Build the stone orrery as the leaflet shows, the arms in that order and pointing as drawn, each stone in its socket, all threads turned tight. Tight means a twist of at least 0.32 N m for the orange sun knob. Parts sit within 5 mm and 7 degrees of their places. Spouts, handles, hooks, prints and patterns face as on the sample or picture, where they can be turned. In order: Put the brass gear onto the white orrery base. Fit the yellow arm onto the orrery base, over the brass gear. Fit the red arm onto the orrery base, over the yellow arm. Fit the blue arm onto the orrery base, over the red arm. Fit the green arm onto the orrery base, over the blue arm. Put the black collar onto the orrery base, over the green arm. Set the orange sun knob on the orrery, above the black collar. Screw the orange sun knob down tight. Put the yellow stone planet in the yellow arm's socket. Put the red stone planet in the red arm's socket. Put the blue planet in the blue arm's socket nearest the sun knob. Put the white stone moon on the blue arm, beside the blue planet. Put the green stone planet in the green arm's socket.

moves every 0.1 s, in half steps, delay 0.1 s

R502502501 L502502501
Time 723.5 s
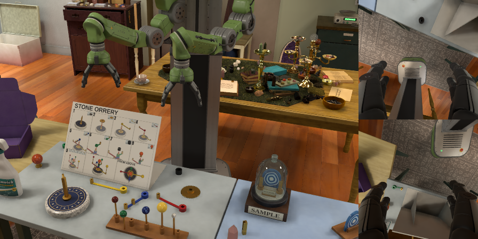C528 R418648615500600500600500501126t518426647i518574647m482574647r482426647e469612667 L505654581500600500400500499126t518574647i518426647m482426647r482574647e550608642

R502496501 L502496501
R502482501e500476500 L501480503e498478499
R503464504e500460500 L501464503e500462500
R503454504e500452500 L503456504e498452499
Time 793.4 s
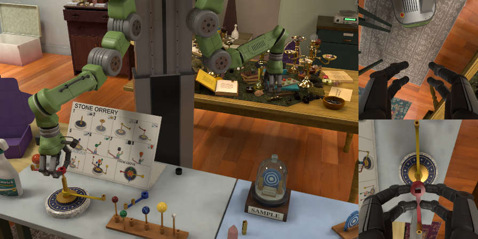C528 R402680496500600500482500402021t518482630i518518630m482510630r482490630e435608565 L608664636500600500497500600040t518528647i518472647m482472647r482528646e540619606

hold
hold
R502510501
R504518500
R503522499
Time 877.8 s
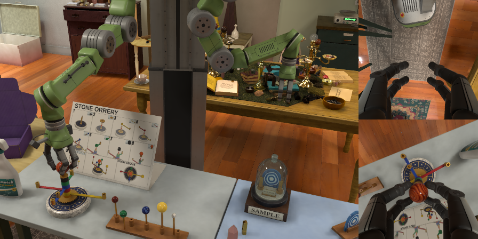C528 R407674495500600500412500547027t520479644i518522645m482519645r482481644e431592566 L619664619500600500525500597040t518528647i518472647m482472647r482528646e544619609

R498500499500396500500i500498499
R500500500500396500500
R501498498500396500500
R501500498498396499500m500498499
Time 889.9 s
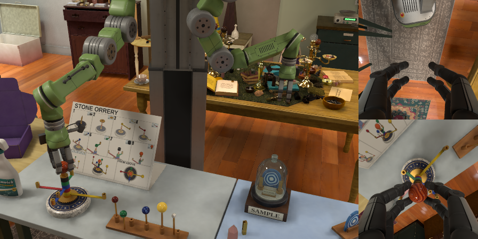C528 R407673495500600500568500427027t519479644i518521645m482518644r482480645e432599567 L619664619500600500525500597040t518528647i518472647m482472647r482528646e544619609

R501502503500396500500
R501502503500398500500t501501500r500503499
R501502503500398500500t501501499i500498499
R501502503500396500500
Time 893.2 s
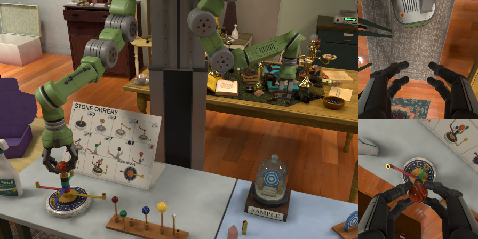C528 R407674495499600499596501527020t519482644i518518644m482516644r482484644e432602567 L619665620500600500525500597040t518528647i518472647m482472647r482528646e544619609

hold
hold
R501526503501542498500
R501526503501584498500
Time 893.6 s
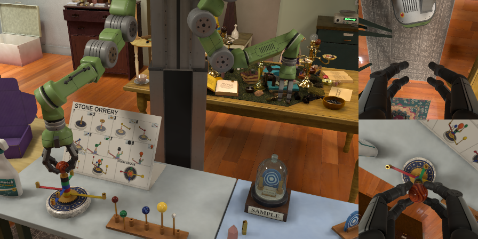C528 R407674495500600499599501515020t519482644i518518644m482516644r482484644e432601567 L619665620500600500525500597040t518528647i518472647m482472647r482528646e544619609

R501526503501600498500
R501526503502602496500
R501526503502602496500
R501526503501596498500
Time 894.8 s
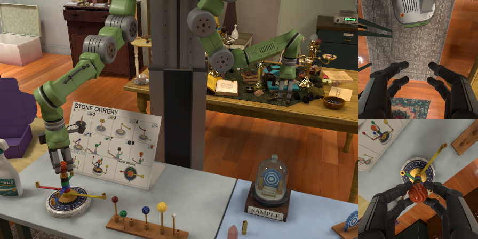C528 R407674495500600499531499405020t520482644i518518644m482515644r482484644e431597566 L619665620500600500525500597040t518528647i518472647m482472647r482528646e544619609

R504526502501600498500
R504526502501602498500
R504526502501598498500
R504526502501570498500
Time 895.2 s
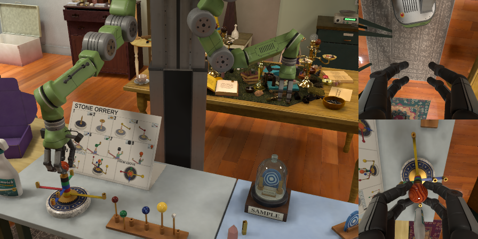C528 R407674495499600499459499409020t520482644i518518644m482515644r482484644e431594566 L619665620500600500525500597040t518528647i518472647m482472647r482528646e544619609

R504526500501540498500
R504526500501518498500
hold
hold
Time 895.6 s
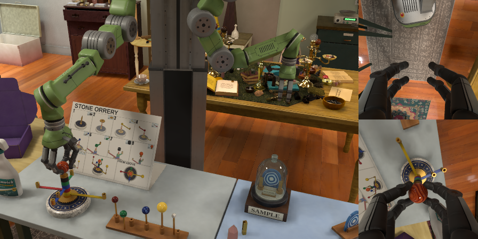C528 R407674495500600499444499417020t520482644i518518644m482515644r482484644e431593566 L619665620500600500525500597040t518528647i518472647m482472647r482528646e544619609

R503526499501542498500
R503526499501584498500
R503526499501600498500
R503526499501602498500
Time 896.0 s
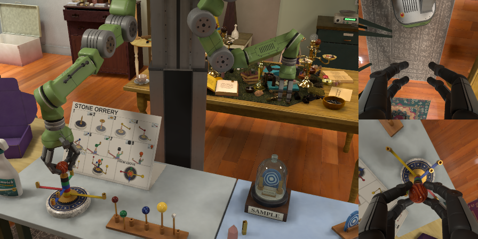C528 R407674495499600499412499453020t520482644i518518644m482515644r482484644e431591565 L619665620500600500525500597040t518528647i518472647m482472647r482528646e544619609

R503526499501602498500
R503524499501596498500
R501524498501570498500
R501524498501540498500
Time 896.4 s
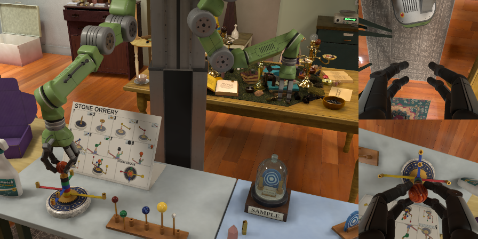C528 R407674495500600499401500517020t519482644i518518644m482516644r482484644e431588564 L619665620500600500525500597040t518528647i518472647m482472647r482528646e544619609

R501524498501518498500
hold
hold
R501524498501540498500
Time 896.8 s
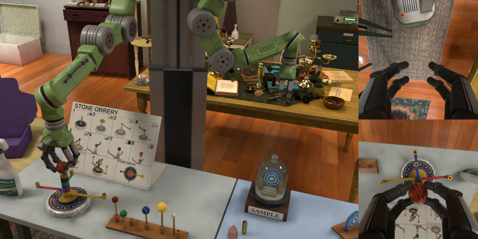C528 R407674495500600499403500524020t520482644i518518644m482516644r482484644e430588564 L619665620500600500525500597040t518528647i518472647m482472647r482528646e544619609

R501524498501578498500
R501524498501590498500
R501524498501586498500
R501524498501564498500
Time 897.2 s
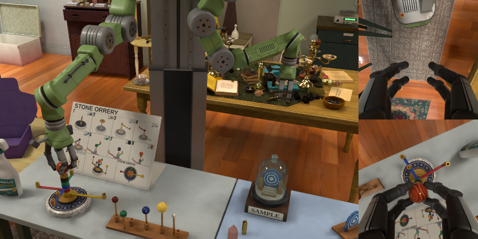C528 R407674495500600499434501575020t520482644i518518644m482516644r482484644e431588564 L619665620500600500525500597040t518528647i518472647m482472647r482528646e544619609

R500524500501538498500
R498524499501518498500
hold
hold
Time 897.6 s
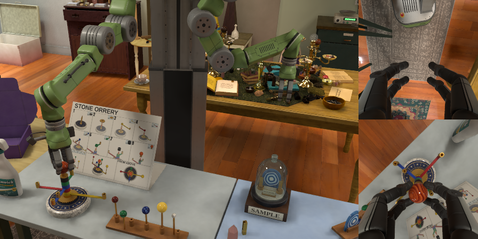C528 R407674495500600499448501585020t520482644i518518644m482516644r482484644e430588564 L619665620500600500525500597040t518528647i518472647m482472647r482528646e544619609

R500512500t499520491i500468484m500469484r500530484
R500500500t500507497i500488496m500488496r500511496
R498498499t500499500i500500501m500500501r500500501
R500498500500498500500i500501500m500501500r500499500
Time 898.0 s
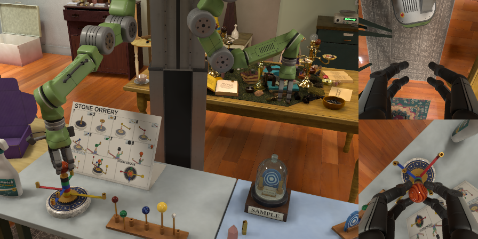C528 R407674495501600500448500585023t520481644i518520645m482517645r482483645e431588565 L619664619500600500525500597040t518528647i518472647m482472647r482528646e544619609

R500500500499478502500t500499500i500501500m500501500
R498502499500452500500t500499500i500501499m500501499r500499499
R498500499498426499500
R498500499498406499500
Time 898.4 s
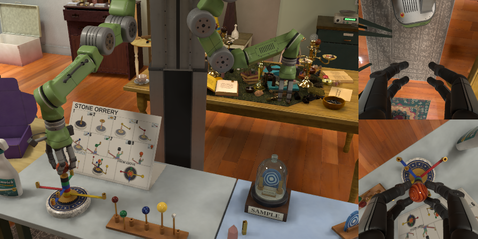C528 R407673495500600500423500564027t520479645i518522645m482519645r482481644e431589565 L619665619500600500525500597040t518528647i518472647m482472647r482528646e544619609

R498500499500398500500t499499499
R500500500499396502500
R500500500497396501500i500499500
R501500498498396499500
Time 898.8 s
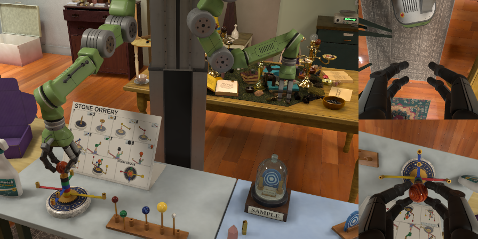C528 R407673495500600500400500492028t519478644i518522645m482519645r482480644e431592566 L619664619500600500525500597040t518528647i518472647m482472647r482528646e544619609

R501502498500396500500t500501500
R500502500500396500500i500498499r500501499
R503500499500396500500r500502499
R503502499500396500500m500499499
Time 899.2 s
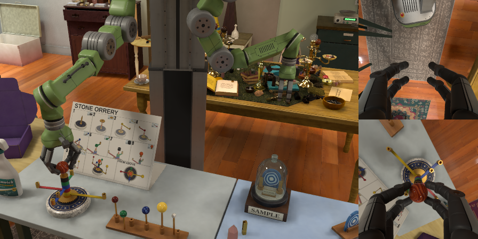C528 R407673495500600500435500424027t519479644i518522645m482519644r482480644e431594566 L619664619500600500525500597040t518528647i518472647m482472647r482528646e544619609

R502502501500396500500t501500501
R502500501500398500500r500502500
R502500501500398500500m500499500
R502502501500396500500m500498500r500503500
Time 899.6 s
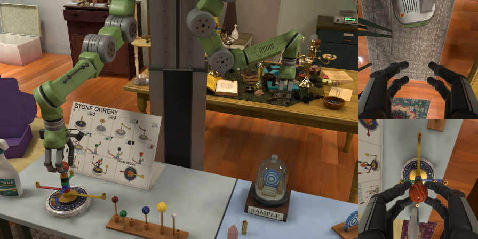C528 R407673495500600500507500400027t520478645i518522644m482519644r482480644e431597567 L619664619500600500525500597040t518528647i518472647m482472647r482528646e544619609

R504502502500396500500
R504500502500396500500
R501502503500396500500i500499500
R501502503500398500500r500504499
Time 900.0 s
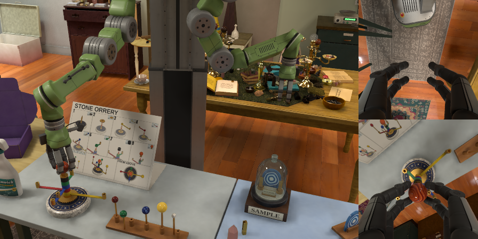C528 R407673495500600500575500434027t520478645i518521644m482519644r482480645e432599567 L619664619500600500525500597040t518528647i518472647m482472647r482528646e544619609

R501502503500398500500i500500501
R501502503500396500500
R501502503500396500500
R501502503500396500500
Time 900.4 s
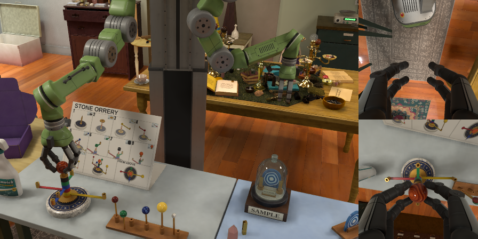C528 R407673495500600500600500506028t520478645i518522645m482519644r482480645e432601567 L619665619500600500525500597040t518528647i518472647m482472647r482528646e544619609

R501502503500396500500r500504498
R501502503500398500500
R501502503499398502500i500499499m500498500r500504498
R499502502497396501500
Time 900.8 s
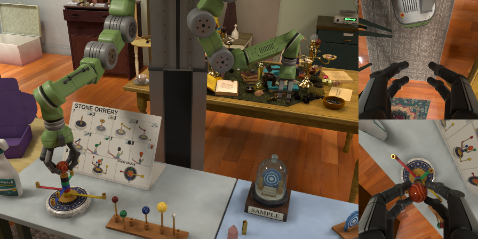C528 R407673495500600500567500574028t520478645i518522645m482519644r482481644e432603568 L619665619500600500525500597040t518528647i518472647m482472647r482528646e544619609

R499502502500396500500r500504499
R499502502500404500500
R499502502500440500500
hold
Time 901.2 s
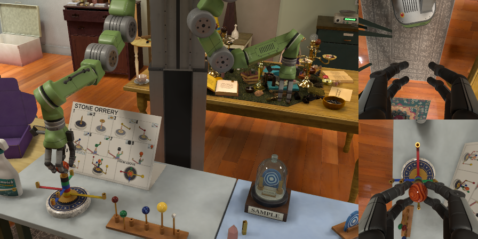C528 R407673495500600500509500600028t520478645i518522645m482519645r482481644e432605568 L619665619500600500525500597040t518528647i518472647m482472647r482528646e544619609

Ri500498500
hold
Rt498499502i500503502m500503502r500497503
Rt498504502i500504502m500504502r500495503
Rt499501501i500501501m500502501r500497502
Rt500509496i500482494m500484494r500516494
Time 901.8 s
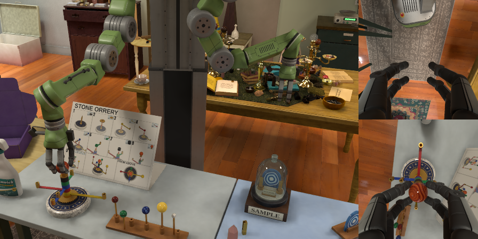C528 R407673495500600500508500600030t518479647i518525647m482521646r482478646e432605568 L619665619500600500525500597040t518528647i518472647m482472647r482528646e544619609

Rt500516492i500471488m500472488r500528488
Rt500512495i500480492m500479492r500520492
Rt500515494i500479491m500477490r500522490
R500506500500504500500t499518492i500474488m500473487r500526487
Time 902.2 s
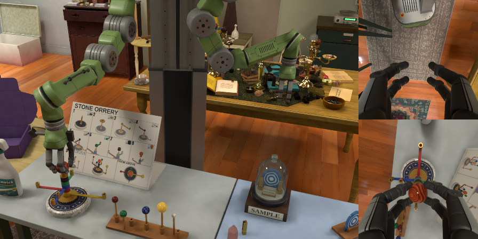C528 R407674495500600500508500600022t519481645i518519645m482517645r482482645e432605568 L619665619500600500525500597040t518528647i518472647m482472647r482528646e544619609

R500512500500512500500t499519491i500472487m500471486r500529486
R499518502500524500500t499520491i500470485m500469484r500530485
R499524502500536500500t500523489i500466482m500465480r500533482
R499524502500556500500t500525487i500462479m500461477r500537479
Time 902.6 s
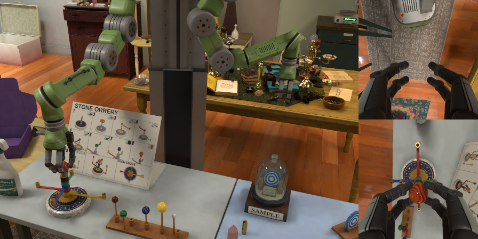C528 R407674495500600500525501597020t519482644i518518644m482517644r482483644e432604567 L619665620500600500525500597040t518528647i518472647m482472647r482528646e544619609

R499524502501574498500t499527486i500460476m500460475r500539476
R499522502501582498500t499526486
R499522502501584498500
R501522503501584498500
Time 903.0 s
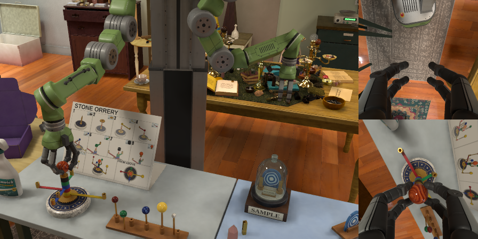C528 R407674495500600499574501568019t519483644i518518644m482516644r482484644e432603567 L619665620500600500525500597040t518528647i518472647m482472647r482528646e544619609

R501522503501582498500
R501522503503560499500
R501522503503536499500
R501522503501516498500
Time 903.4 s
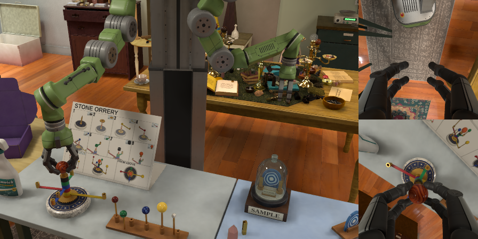C528 R407674495500600499596501529019t520483644i518518644m482516644r482484644e432602567 L619665620500600500525500597040t518528647i518472647m482472647r482528646e544619609

R501522503501506498500
hold
hold
R501522503501542498500
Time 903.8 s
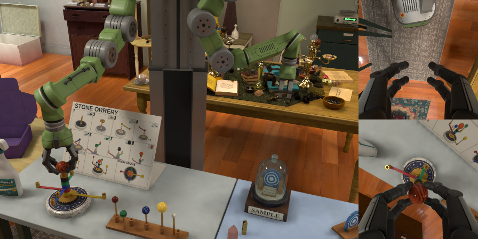C528 R407674495500600499596500527019t520483644i518518644m482516644r482484644e431602567 L619665620500600500525500597040t518528647i518472647m482472647r482528646e544619609

R501522503501584498500
R501522503501600498500
R501522503503600499500
R501522503503602499500
